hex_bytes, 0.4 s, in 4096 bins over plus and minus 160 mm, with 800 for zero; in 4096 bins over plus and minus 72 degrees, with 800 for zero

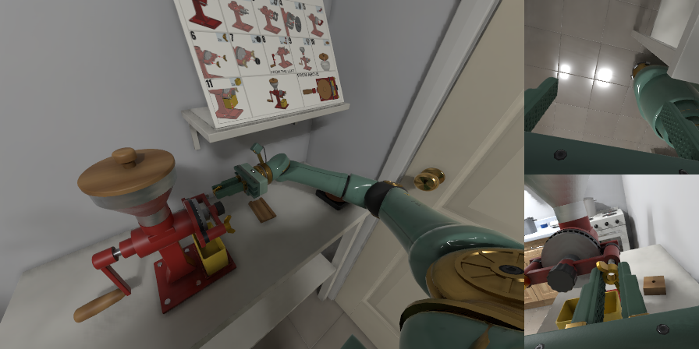R -114 296 354, -82 0 -57, -57 0 82, 16. L -515 274 -159, 0 100 0, 82 0 57, 110. Base. Head -34 34. Camera 455, 0 56 83, 100 0 0

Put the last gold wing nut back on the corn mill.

7F97F883D800800800FFF800800800800800800000800800800800800
